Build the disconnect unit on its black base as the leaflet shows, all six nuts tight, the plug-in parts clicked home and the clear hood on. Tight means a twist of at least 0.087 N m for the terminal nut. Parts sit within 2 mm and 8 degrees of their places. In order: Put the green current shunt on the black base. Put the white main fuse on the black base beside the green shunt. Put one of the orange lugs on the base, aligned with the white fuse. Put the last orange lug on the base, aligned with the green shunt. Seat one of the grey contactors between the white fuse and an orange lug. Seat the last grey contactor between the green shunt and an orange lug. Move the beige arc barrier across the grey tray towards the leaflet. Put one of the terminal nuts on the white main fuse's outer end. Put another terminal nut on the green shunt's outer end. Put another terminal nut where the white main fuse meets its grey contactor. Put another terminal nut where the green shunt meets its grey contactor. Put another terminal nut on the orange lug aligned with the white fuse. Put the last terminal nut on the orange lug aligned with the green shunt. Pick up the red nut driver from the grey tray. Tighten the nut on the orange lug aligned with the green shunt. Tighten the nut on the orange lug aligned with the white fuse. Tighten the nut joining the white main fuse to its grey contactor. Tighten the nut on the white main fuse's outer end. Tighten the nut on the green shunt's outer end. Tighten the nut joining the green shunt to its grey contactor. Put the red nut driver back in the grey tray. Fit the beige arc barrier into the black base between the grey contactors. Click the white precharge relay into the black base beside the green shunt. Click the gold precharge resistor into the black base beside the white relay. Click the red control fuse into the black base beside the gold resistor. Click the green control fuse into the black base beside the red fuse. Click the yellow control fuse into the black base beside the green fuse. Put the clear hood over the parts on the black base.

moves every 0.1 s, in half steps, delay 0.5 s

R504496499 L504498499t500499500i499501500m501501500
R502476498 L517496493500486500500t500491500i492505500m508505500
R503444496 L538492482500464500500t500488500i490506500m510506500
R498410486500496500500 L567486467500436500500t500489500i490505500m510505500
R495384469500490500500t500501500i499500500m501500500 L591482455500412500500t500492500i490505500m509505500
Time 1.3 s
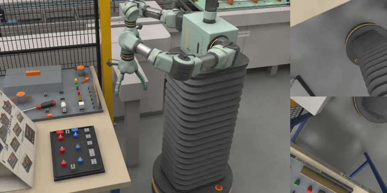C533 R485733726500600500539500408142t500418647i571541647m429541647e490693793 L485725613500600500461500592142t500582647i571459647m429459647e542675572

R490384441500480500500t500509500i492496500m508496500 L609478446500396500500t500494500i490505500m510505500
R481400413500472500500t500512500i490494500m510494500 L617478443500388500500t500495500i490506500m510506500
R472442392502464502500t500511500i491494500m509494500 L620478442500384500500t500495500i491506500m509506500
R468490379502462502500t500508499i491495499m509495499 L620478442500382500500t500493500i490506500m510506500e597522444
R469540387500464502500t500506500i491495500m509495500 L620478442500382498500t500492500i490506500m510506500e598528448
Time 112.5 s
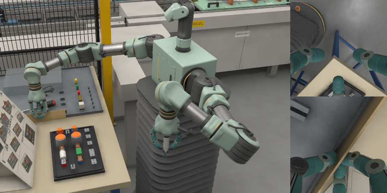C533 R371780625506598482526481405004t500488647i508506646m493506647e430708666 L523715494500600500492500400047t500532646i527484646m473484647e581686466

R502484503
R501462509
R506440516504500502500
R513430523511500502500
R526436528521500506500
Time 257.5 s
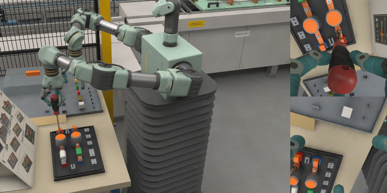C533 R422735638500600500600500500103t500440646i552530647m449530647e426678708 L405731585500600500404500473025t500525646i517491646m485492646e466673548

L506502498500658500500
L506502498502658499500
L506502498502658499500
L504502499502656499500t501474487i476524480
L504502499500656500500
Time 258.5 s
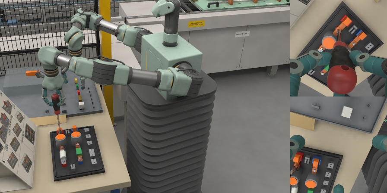C533 R422735638500600500600500500103t500440646i552530647m449530647e426678708 L405731585500600501525499597025t500525646i517491646m485492646e467669549

L506492498500394500500t501479490i482520486m510507494e497510502
L506494498500356500500t501481492i483519488m509507495e496516501
L506496498500342500500t501478490i479520484m512509493
L506496498500336500500t501474487i476522481m516510491
L504496499500336500500t501472485i473524478m518512489
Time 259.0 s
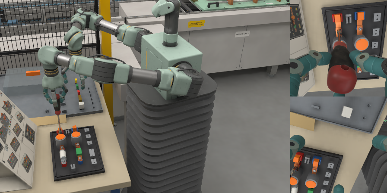C533 R421735638500600500600500500103t500440646i552530647m449530647e426678708 L405731585500600500572500569025t500525646i517491646m485492646e467668550

L503496498500336500500t501474487
L504498499501336502500t501474487i475523480
L504496499501334502500t501474487
L506496498500334500500
L506496498500334500500
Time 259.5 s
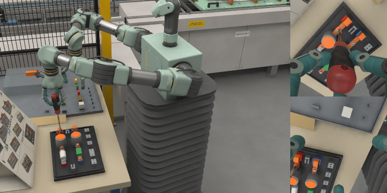C533 R422735638500600500600500500103t500440646i552530647m449530647e426678708 L405730585500600500479500598025t500525646i517491647m485492646e467669549

L504498499500336500500
L504498499500336500500e495520503
L504498499500336500500
L503498498500334500500
L503496498500334500500
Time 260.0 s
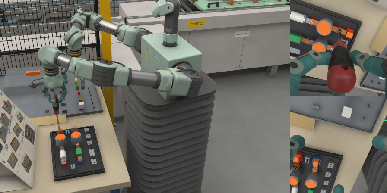C533 R422735638500600500600500500103t500440646i552530647m449530647e426678708 L405730585500600500403500524025t500525646i517491647m485492646e466671548

L504496499500334500500
L504496499500336500500t501474487i475524480m517511490
L504496499500336500500
L504498499500336500500
L504498499500334500500e494528506
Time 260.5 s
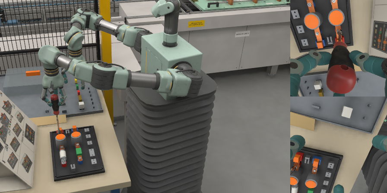C533 R421735638500600500600500500103t500440646i552530647m449530647e426678708 L405730585500600500436500423025t500525646i517491647m485492646e466673547

L504498499500334500500
L504498499500334500500
L504496499500344500500
L504498499500384500500
hold
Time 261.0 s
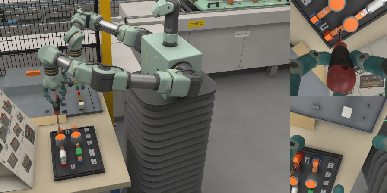C533 R422735638500600500600500500103t500440646i552530647m449530647e426678708 L405730585500600499540499409025t500525646i517491647m485492646e465676548

hold
Lt501476489i478523483m513509493
Lt501481492i482519487m509507495
Lt501481491
L503496501t501479491i481520486
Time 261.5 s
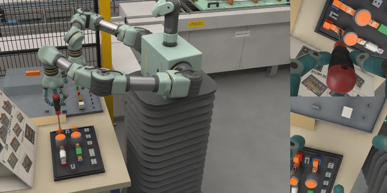C533 R421735638500600500600500500103t500440646i552530647m449530647e426678708 L405730585501600500597499478025t500525646i517491647m485492646e465680548

L499498503t501478490
L498500504
L499506503
L503508501500524500500
L504506499500568500500
L504504499500614500500t501477489i478521483m512509493
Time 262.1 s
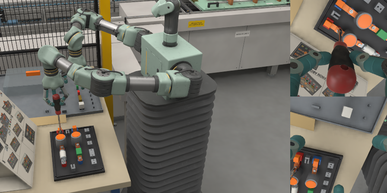C533 R422735638500600500600500500103t500440646i552530647m449530647e426678708 L405730585501600500598499481026t500525646i517491647m485492646e464680548

L503504498500642500500t501475487i475523480m515510491
L503504498500654500500t501473487i473524478m518512489
L505504497500656500500t501474487i474523479
L505504497500656500500t501474487i475523480
L507502496500656500500t501474487
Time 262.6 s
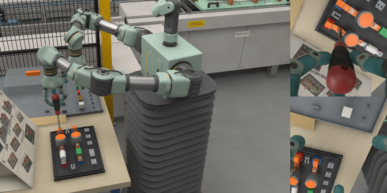C533 R422735638500600500600500500103t500440646i552530647m449530647e426678708 L404731585501600500593499464025t500525646i517490647m485492646e464680549

L507502496500658500500
L507502496500658500500
L507502496500658500500
L507502496500658500500
L507502496501658502500
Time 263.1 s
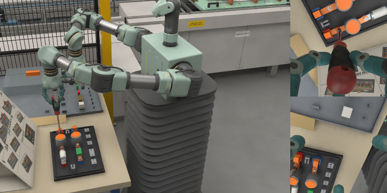C533 R422735638500600500600500500103t500440646i552530647m449530647e426678708 L404731585500600499518499402025t500525646i517490646m485492646e465676549

L505502497501658502500e499504498
L505502497501656502500t501474487i476524480m517511490
L504502499500656500500
L504502499500656500500
L504502499500658500500
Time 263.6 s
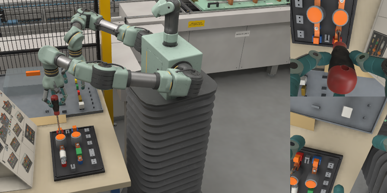C533 R422735638500600500600500500103t500440646i552530647m449530647e426678708 L405731585500600499423500436025t500525646i517490646m485492646e466673548

L503502498500658500500
L503502498500658500500
L503502498500658500500
L506502498500658500500
L506502498500658500500
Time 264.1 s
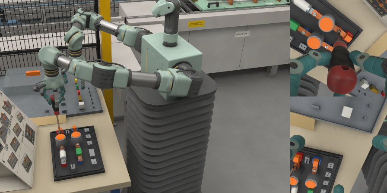C533 R422735638500600500600500500103t500440646i552530647m449530647e426678708 L405731585500600500406500535025t500525646i517491646m485492646e466672548

L506502498500658500500
L503502498502658499500
L504502499502658499500
L504498499500624500500
L504494499500566500500
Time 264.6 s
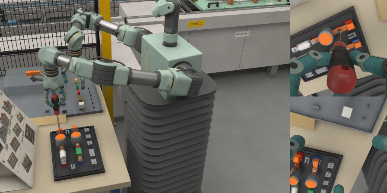C533 R422735638500600500600500500103t500440646i552530647m449530647e426678708 L405731585500600500484500599025t500525646i517491646m485492646e467669549

L504492499500490500500t501474487i476525480m516510491
L504492499500420500500t501477489i479523483m513508493
L504492499500372500500t501481492i483519487m509507495
L506494498500348500500t501480491i481520486m511508494e496514501
L506494498500340500500t501477489i477522482m514509492
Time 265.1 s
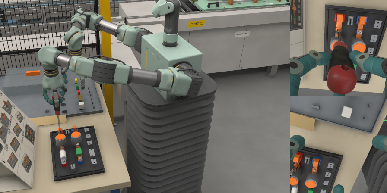C533 R422735638500600500600500500103t500440646i552530647m449530647e426678708 L405731585500600500574500567025t500525646i517491646m485492646e467668549

L506496498500336500500t501473486i474523479m517511490
L504498499500334500500t501473486i473524478m518511489
L503498498500334500500t501474487i474524479
L504498499500334500500t501474487i475523480
L504496499501336502500
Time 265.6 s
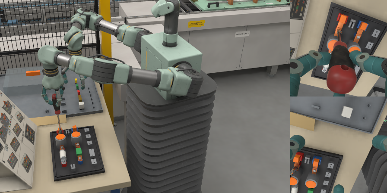C533 R422735638500600500600500500103t500440646i552530647m449530647e426678708 L405730585500600500523500597025t500525646i517490647m485492646e467669549

L504496499500336500500
L506496498500336500500
L506496498500334500500e492520506
L504498499500334500500
L504498499500334500500
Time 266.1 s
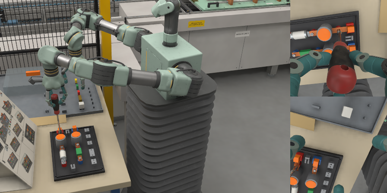C533 R421735638500600500600500500103t500440646i552530647m449530647e426678708 L405730585500600500423500564025t500525646i517490647m485492646e466670548

L503498498500336500500
L504496499500336500500
L504496499500336500500
L504496499500334500500
L504496499500334500500t501474487i475524480m517511490
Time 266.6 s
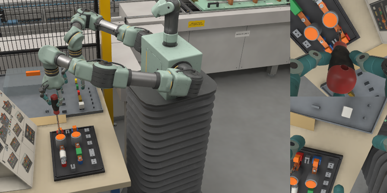C533 R422735638500600500600500500103t500440646i552530647m449530647e426678708 L405730585500600500409500459025t500525646i517490647m485492646e466673547

L503498498500334500500
L504498499500336500500
L504498499500336500500
L504496499500336500500e492526510
L504496499500362500500
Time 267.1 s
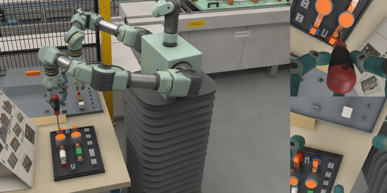C533 R422735638500600500600500500103t500440646i552530647m449530647e426678708 L405730585500600500497500400025t500525646i517490647m485492646e466675547

L506498498500408500500
hold
hold
Lt501480491i481520486m510507495
L504496499t501481491i483519487m509507495
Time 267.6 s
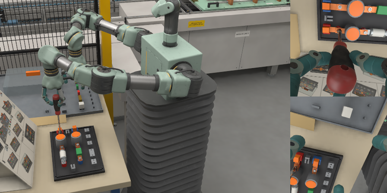C533 R421735638500600500600500500103t500440646i552530647m449530647e426678708 L405730585500600500588499453025t500525646i517491647m485492646e465679548

Lt501481491i481520485
L501498502t501478490
L498498504
L498504504
L499508503500508500500
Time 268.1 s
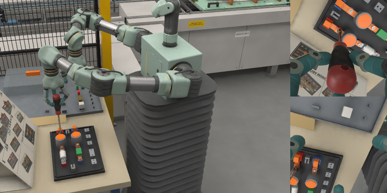C533 R422735638500600500600500500103t500440646i552530647m449530647e426678708 L405730585501600500598499481025t500525646i517490647m485492646e465680547

L503508501500548500500t501479491
L503506501500592500500t501478490
L503502498500630500500t501478490i480521485m511507494
L503502498500648500500t501476488i477522482m514509492
L503502498500656500500t501474487i475523479m517510490
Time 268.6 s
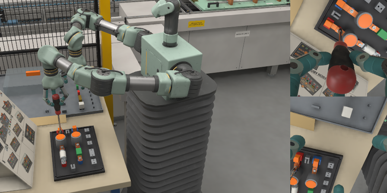C533 R422735638500600500600500500103t500440646i552530647m449530647e426678708 L404731585501600500598499480026t500525646i517490647m485492646e464680549

L505502497500658500500t501474487i474524478m518511489
L507502496500658500500t501474487i475523480
L507502496500658500500t501474487
L508502497500658500500
L507502496500658500500
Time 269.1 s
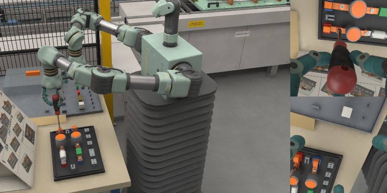C533 R422735638500600500600500500103t500440646i552530647m449530647e426678708 L404731585500600499565499424025t500525646i517491646m485492646e465677549

L507502496500658500500
L505502497500658500500
L505502497500658500500
L504502499500658500500
L504502499500656500500
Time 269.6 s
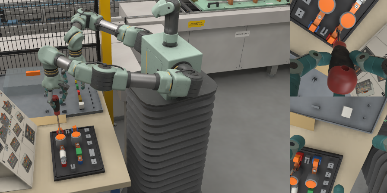C533 R422735638500600500600500500103t500440646i552530647m449530647e426678708 L405731585500600499465499406025t500525646i517491646m485492646e465674548

L504502499501656502500t501474487i476524480m517510490e498502501
L504502499502658499500
L505502497502658499500
L505502497500658500500
L504502499501658502500
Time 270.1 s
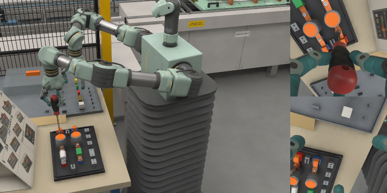C533 R422735638500600500600500500103t500440646i552530647m449530647e426678708 L405731585500600500403500474025t500525646i517491646m485492645e466672548

L504502499501658502500
L504502499500658500500
L504500499500658500500
L504500499500658500500
L504500499500658500500
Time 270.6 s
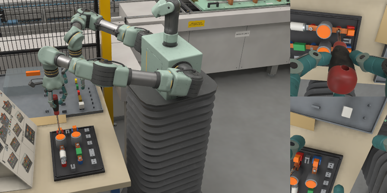C533 R422735638500600500600500500103t500440646i552530647m449530647e426678708 L405731585500600500437500578025t500525646i517491646m485492645e466670548

L506500498500646500500
L506496498
L506492498500532500500
L504490499500452500500t501474487i476525480m516510491
L504490499500394500500t501479491i482520487m510507495
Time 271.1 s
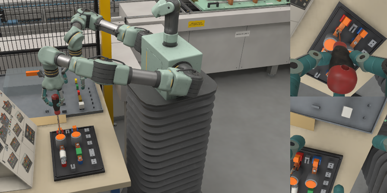C533 R422735638500600500600500500103t500440646i552530647m449530647e426678708 L405731585500600500528500596025t500525646i517491646m485492645e467669549

L504492499500356500500t501481492i483519488m509507496e495514503
L504494499500342500500t501478490i478521483m512508493
L504496499500336500500t501474487i475523481m515510491
L503498498500336500500t501471485i473524478m518512489
L506498498500334500500t501473486m518511489
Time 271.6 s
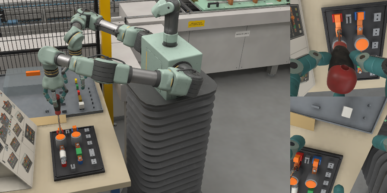C533 R421735638500600500600500500103t500440646i552530647m449530647e426678708 L405731585500600500569500573025t500525646i517491646m485492646e467668549

L505498497500334500500t501474487i475523479
L506496498500334500500t501474487i475523480
L504496499500336500500
L504496499500336500500
L504498499500336500500
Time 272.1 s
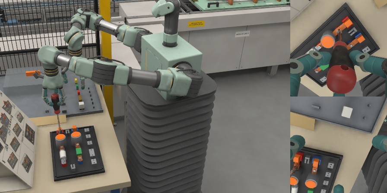C533 R422735638500600500600500500103t500440646i552530647m449530647e426678708 L405730585500600500470500595025t500525646i517490647m485492646e466670549

L504498499500334500500
L504498499498334501500e495520503
L504498499498334501500
L504498499500336500500t501474487i475524480m517511490
L503498498500336500500
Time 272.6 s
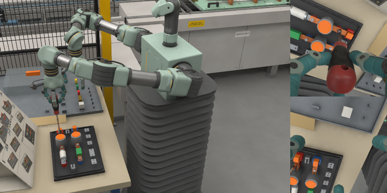C533 R422735638500600500600500500103t500440646i552530647m449530647e426678708 L405730585500600500401500515025t500525646i517490647m485492646e466671548

L504496499500336500500
L503498498500334500500
L504498499500334500500
L504498499500334500500
L506496498500334500500
